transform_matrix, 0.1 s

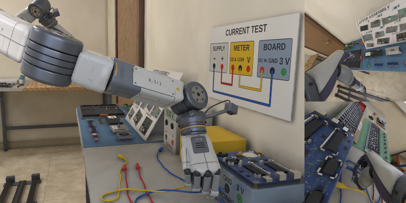R 396 -721 826, 16 8 -98, -60 -78 -16, 0, tips 17 37 106, 19 52 108, 7 45 63, -10 43 56, -22 42 51. L 544 136 1127, 0 0 -100, -100 0 0, 96, tips 15 12 123, 21 -106 124, 4 -106 125, -13 -107 122, -28 -104 102. Base. Camera -143 -1071 1138, 71 69 -16, 70 -71 1
right matrix: 0.783 -0.602 0.156 0.396 -0.617 -0.783 0.077 -0.721 0.075 -0.157 -0.985 0.826; gripper: 0.000; thumb: 0.017 0.037 0.106; index: 0.019 0.052 0.108; middle: 0.007 0.045 0.063; ring: -0.010 0.043 0.056; little: -0.022 0.042 0.051
left matrix: 0.000 -1.000 -0.001 0.544 -1.000 0.000 0.000 0.136 0.000 0.001 -1.000 1.127; gripper: 0.096; thumb: 0.015 0.012 0.123; index: 0.021 -0.106 0.124; middle: 0.004 -0.106 0.125; ring: -0.013 -0.107 0.122; little: -0.028 -0.104 0.102
base: 0.000 0.000 0.000

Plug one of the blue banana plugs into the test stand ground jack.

right matrix: 0.783 -0.601 0.159 0.403 -0.617 -0.784 0.074 -0.724 0.080 -0.156 -0.985 0.826; thumb: 0.018 0.049 0.100; index: 0.021 0.042 0.101; ring: -0.010 0.043 0.055; little: -0.021 0.041 0.052
